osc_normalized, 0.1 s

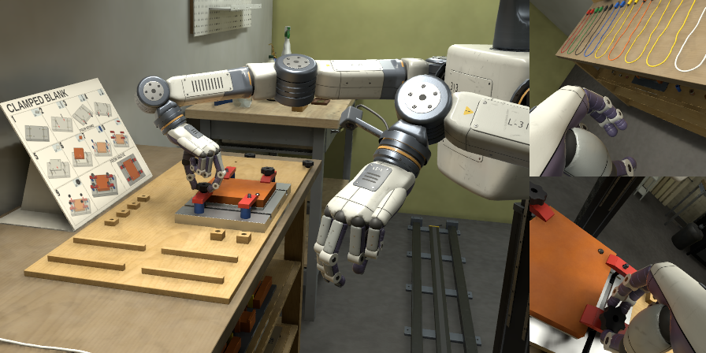R 621 -206 88, -3 1 -100, -89 45 3, 25, tips 15 27 124, 24 68 125, 6 67 125, -9 40 61, -21 40 55. L 505 413 166, 4 0 -100, -85 -53 -4, 32, tips 15 -23 124, 23 -70 126, 6 -70 125, -10 -40 66, -22 -39 59. Base. Camera 752 1081 494, -20 -94 -29, -98 20 3

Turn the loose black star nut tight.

[0.000, 0.000, 0.000, 0.000, 0.000, 0.000, 0.79, -0.003, -0.007, 0.003, 0.000, 0.000, 0.000, 0.000, 0.000, 0.000, 0.000, 0.000, 0.000, 0.000, 0.000, 0.000, 0.000, 0.000, 0.000, 0.000, 0.000, 0.000, 0.34, 0.000, 0.000, 0.000, 0.000, 0.000, 0.000, 0.000, 0.000, 0.000, 0.000, 0.000, 0.000, 0.000, 0.000, 0.000, 0.000, 0.000, 0.000]
